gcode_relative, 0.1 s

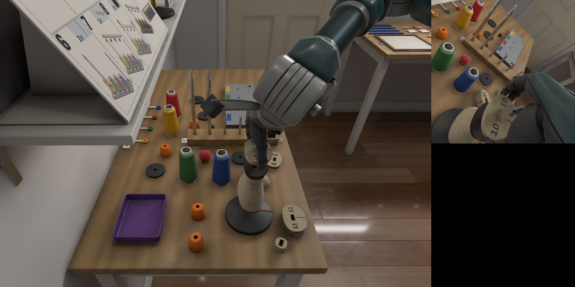R 463 -296 222, -5 -3 -100, 22 -98 1, 67, tips 15 7 124, 23 90 125, 6 89 125, -10 42 59, -21 41 53. Base. Camera 475 139 591, 13 -76 -63, -99 -16 -1

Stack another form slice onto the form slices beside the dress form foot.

G91 G1 X0.3 Y0.3 Z4.7 A0.0 B0.0 C0.0 S52.5
M100 (thumb) -0.1 -1.1 0.0
M100 (ring) 0.9 0.2 1.2
